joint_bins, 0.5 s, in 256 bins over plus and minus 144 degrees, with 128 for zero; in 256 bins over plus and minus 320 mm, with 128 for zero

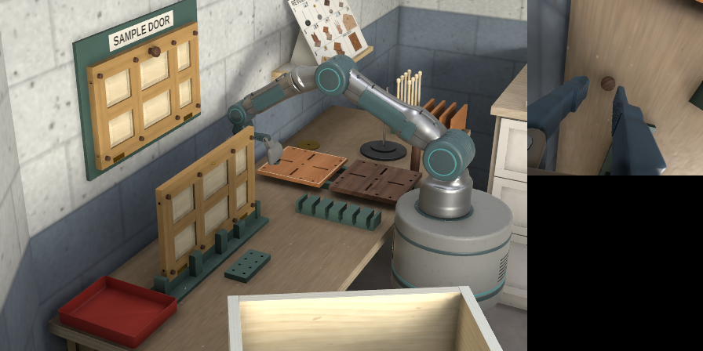R joints 3 58 67 0 56 -91, 726 -36 75, -1 0 -100, -100 3 1, 42. Torso joints 136. Base. Camera -473 2214 1310, 40 -81 -43, -90 -45 0

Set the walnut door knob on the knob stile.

128 129 129 128 126 128 119 128 128 128 128
